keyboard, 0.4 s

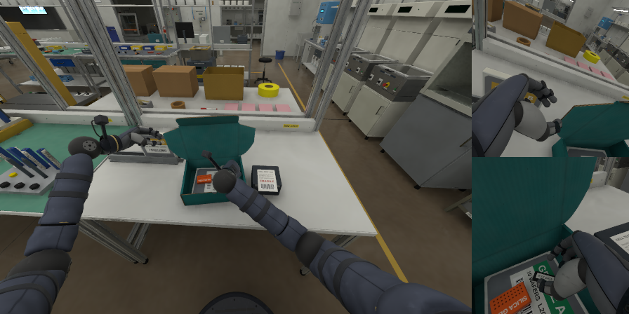R -61 520 467, -45 79 42, 66 -3 75, 23, tips 16 20 124, 16 72 126, 7 44 69, -10 41 60, -22 40 54. L -318 386 520, 81 51 29, 32 3 -95, 29, tips 15 -25 124, 24 -69 125, 7 -69 125, -10 -40 66, -21 -39 60. Base. Camera 594, 0 68 73, 100 0 0

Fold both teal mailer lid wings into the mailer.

R> d6 r24 s3 q1 j1 x2 middle -1 0 3 ring 0 1 5 little 0 -1 4
